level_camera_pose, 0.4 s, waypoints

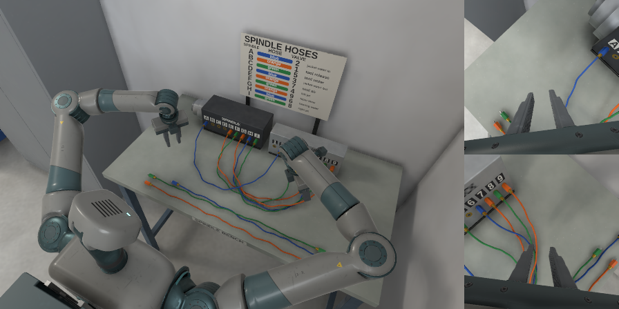R 259 901 608, 30 95 6, 16 1 -99, 34. L -250 900 867, -9 97 21, 89 -1 45, 35. Base. Camera 1006, 0 75 66, 100 0 0
R565725402530595506516501401034 L438725467491597521589499545035 B500500500

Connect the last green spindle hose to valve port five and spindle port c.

R573734365531594487461500408034 L420733443478597513552500586034
